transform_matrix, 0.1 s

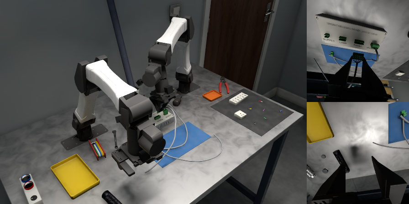R 398 -296 119, -4 0 -100, 3 100 0, 75. L 213 -5 103, 28 3 -96, -2 100 3, 30. Camera 945 -646 790, -64 53 -56, 63 77 0
right matrix: -0.999 0.031 -0.037 0.398 0.031 1.000 0.003 -0.296 0.037 0.002 -0.999 0.119; gripper: 0.075
left matrix: -0.960 -0.019 0.278 0.213 -0.010 0.999 0.032 -0.005 -0.279 0.028 -0.960 0.103; gripper: 0.030

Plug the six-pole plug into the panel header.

left matrix: -0.937 -0.003 0.350 0.201 0.006 1.000 0.022 -0.001 -0.350 0.023 -0.936 0.092; gripper: 0.020
